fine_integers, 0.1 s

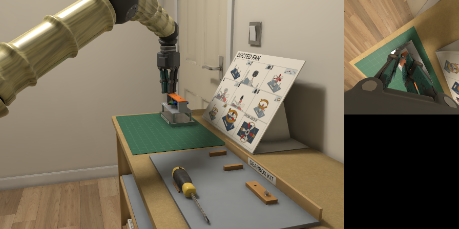R 969 -186 114, 0 -1 -100, 0 -100 1, 15. Base. Camera -169 -917 360, 82 52 -25, 53 -85 -1
96902,-18590,11396,31360,27,63,1550,0,0,0

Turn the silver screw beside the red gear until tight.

96927,-18620,11458,31363,27,60,0,11,1,0
